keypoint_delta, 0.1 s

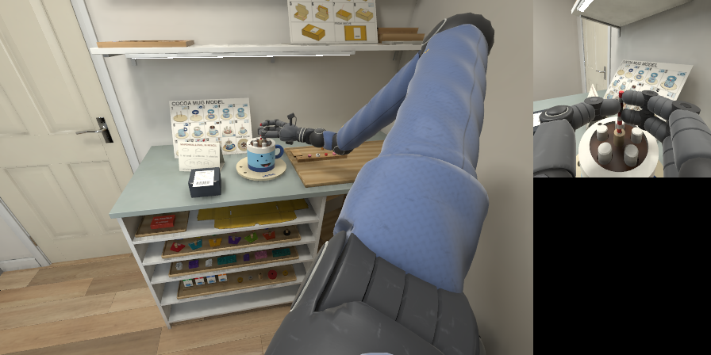R -25 351 974, -89 1 46, 46 0 89, 1, tips 0 -14 158, 15 9 160, -15 9 160. Base. Head -60 32. Camera 559, 0 53 85, 100 0 0

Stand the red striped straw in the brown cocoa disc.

R500506501502500503498500495t500504498i500498498m500497498 B500500500
